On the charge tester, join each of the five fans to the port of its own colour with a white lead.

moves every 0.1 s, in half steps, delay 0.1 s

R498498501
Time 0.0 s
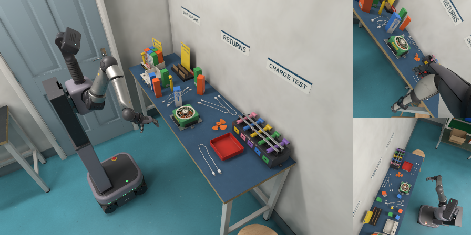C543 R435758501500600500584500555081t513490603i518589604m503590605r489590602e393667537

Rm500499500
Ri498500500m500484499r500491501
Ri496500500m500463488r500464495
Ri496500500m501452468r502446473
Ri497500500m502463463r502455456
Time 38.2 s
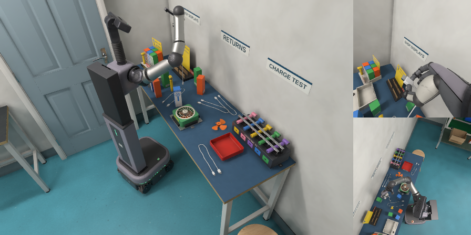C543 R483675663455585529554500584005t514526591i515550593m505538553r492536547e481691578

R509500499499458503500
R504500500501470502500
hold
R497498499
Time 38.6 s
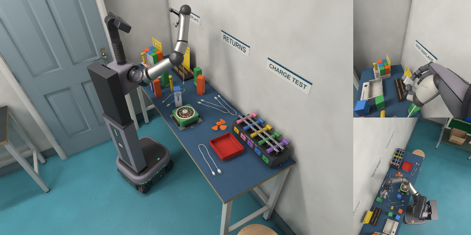C543 R484675663449584518533500594005t514526591i515550593m505538553r492536547e482692584

hold
hold
hold
hold
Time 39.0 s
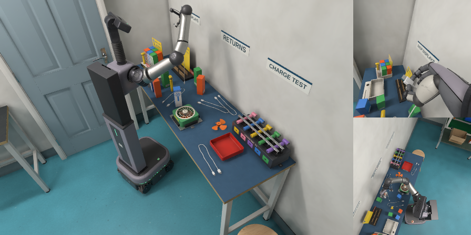C543 R484675663448584517530500595005t514526591i515550593m505538553r492536547e482692584

hold
hold
hold
hold
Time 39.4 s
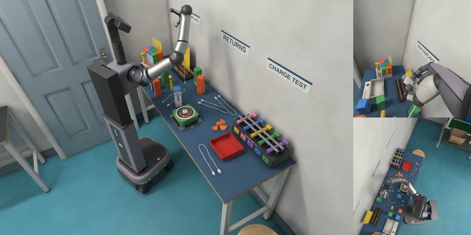C543 R484675663448584517530500595005t514526591i515550593m505538553r492536547e482692584

hold
hold
B500496496
B501488488
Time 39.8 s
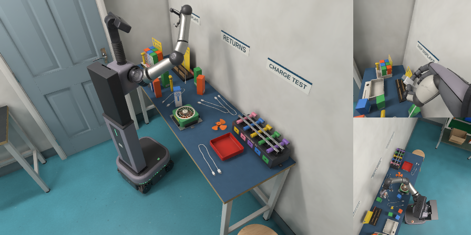C543 R484675663448584517530500595005t514526591i515550593m505538553r492536547e482692584

R498498497 B501479479
B502470470
B502462462
B503454454
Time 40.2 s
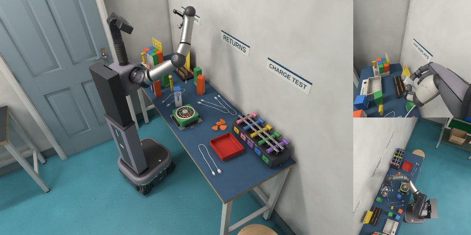C543 R493675653449584519535500594005t514526591i515550593m505538553r492536547e487692574

B502447448
R499498498 B502441442
B502436436
Rt502512494i502489493 B502432432
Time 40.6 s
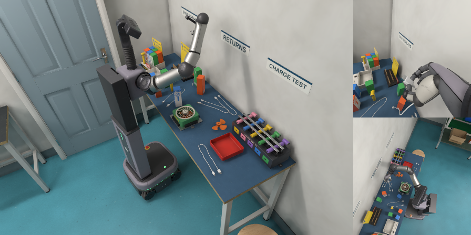C543 R515675622452584527548500587005t514526591i515550593m505538553r492536547e497692545

B502429428
B501427426
B501426425
B501425426
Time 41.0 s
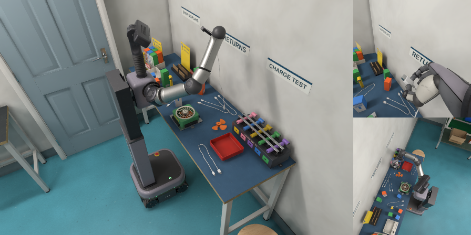C543 R538675575459584536565500576005t515526591i515550592m505538553r492536547e504692503

B502426426
B502429428
B502432431
B502436436
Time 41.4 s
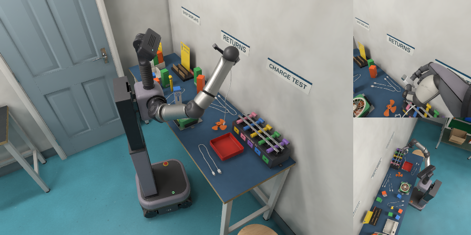C543 R550675521467584544580500561005t515526591i515550592m505538553r492536547e503692458

B502441441
B502448448
R497498506498500501500 B502455455
R497498506 B502462462
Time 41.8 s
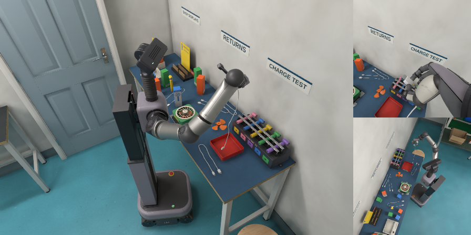C543 R552675476475584549589499546005t515526591i515550592m505538553r492536547e495692422

B502470469
B501479478
B501488488
hold
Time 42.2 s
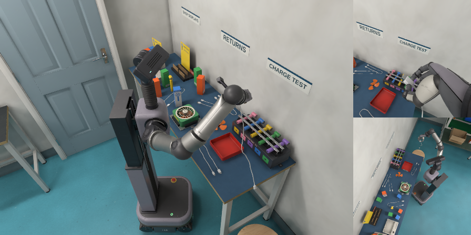C543 R549675452479584551593500538005t515526591i515550592m505538553r492536547e488692404

hold
hold
hold
hold
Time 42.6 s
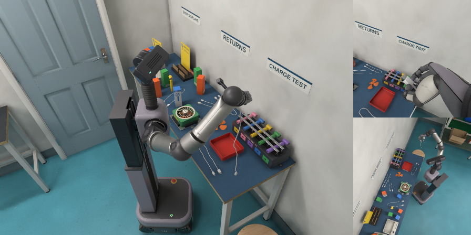C543 R549675452480584550593500537005t515526591i515550592m505538553r492536547e487692403

hold
hold
hold
hold
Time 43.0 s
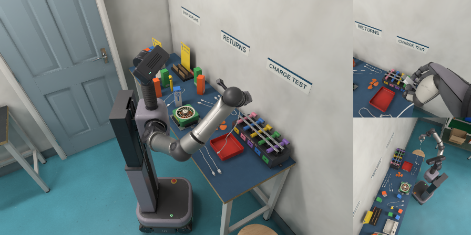C543 R549675451480584551593500537005t515526591i515550592m505538553r492536547e487692403

hold
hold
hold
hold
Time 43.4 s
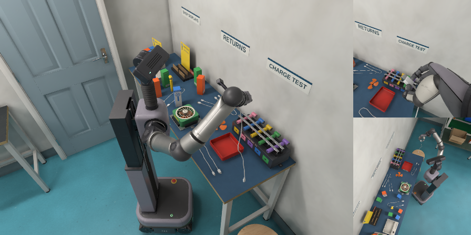C543 R549675451480584551593500537005t515526591i515550592m505538553r492536547e487692403

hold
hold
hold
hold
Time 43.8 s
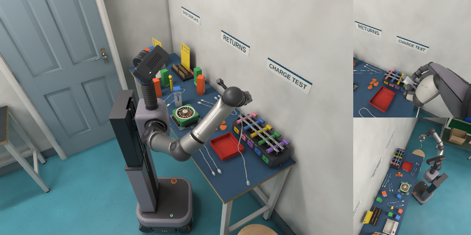C543 R549675451480584551593500537005t515526591i515550592m505538553r492536547e487692403

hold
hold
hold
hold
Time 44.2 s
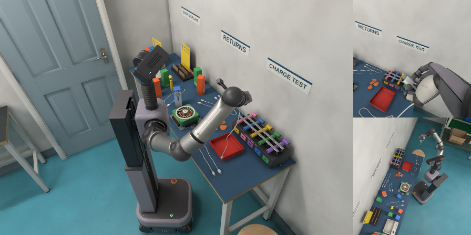C543 R549675451480584551593500537005t515526591i515550592m505538553r492536547e487692403

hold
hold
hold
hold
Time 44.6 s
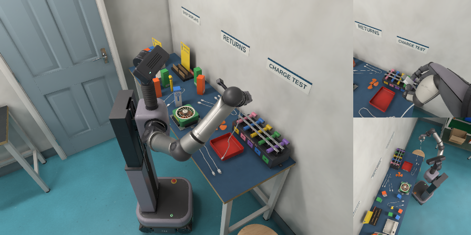C543 R549675451480584551593500537005t515526591i515550592m505538553r492536547e487692403

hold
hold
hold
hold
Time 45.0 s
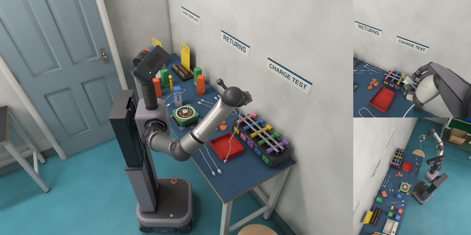C543 R549675451480584551593500537005t515526591i515550592m505538553r492536547e487692403

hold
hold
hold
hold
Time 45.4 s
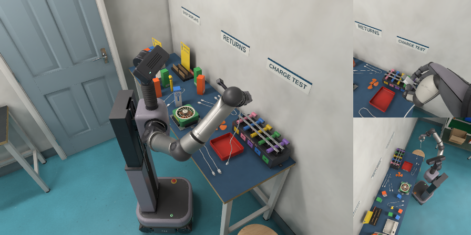C543 R549675451480584551593500537005t515526591i515550592m505538553r492536547e487692403

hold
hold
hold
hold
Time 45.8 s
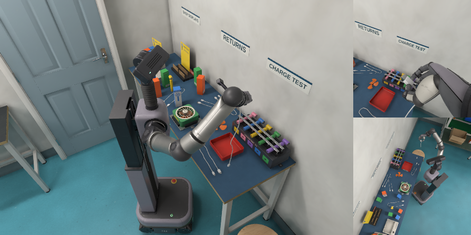C543 R549675451480584551593500537005t515526591i515550592m505538553r492536547e487692403

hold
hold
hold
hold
